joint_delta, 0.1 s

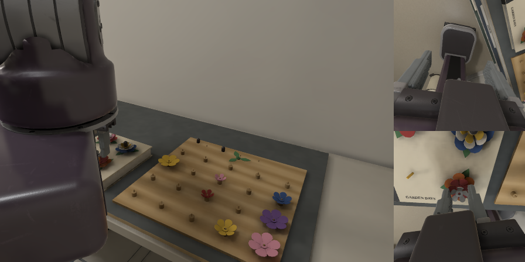R joints 7 33 44 93 0 10 29, 387 -228 93, 0 0 -100, -59 -81 0, 30. L joints -29 23 2 124 0 30 29, 350 29 276, 0 0 -100, 0 -100 0, 94. Torso joints 840. Base. Camera -285 -218 469, 82 -36 -44, -39 -92 4

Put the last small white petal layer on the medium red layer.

R500509502495501495499499 B500500500
